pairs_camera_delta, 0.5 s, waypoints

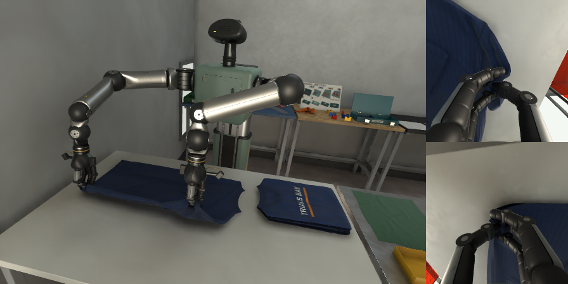R -544 182 971, -7 95 29, 18 -27 95, 0, tips 0 -2 141, 23 -3 141, 0 14 148, -23 0 142. L -71 211 805, -10 96 26, -19 24 -95, 0, tips 0 1 141, 23 5 141, 0 -15 148, -23 2 142. Base. Camera 645, 6 -91 -41

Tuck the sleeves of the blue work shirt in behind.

R: position x=+3 y=-14 z=+11 rotation rx=-6.3 ry=-1.0 rz=+1.2 thumb thumb_x=+0 thumb_y=+14 thumb_z=-9 index index_x=+0 index_y=-1 index_z=+0 middle middle_x=+0 middle_y=-19 middle_z=-7 ring ring_x=+0 ring_y=-4 ring_z=-2 | L: position x=+14 y=-44 z=+42 rotation rx=-5.3 ry=-0.5 rz=+0.4 thumb thumb_x=+0 thumb_y=-14 thumb_z=-9 index index_x=+0 index_y=+1 index_z=-1 middle middle_x=+0 middle_y=+21 middle_z=-8 ring ring_x=+0 ring_y=+2 ring_z=-1 | base forward=+0 left=+0 turn_left=+0.0
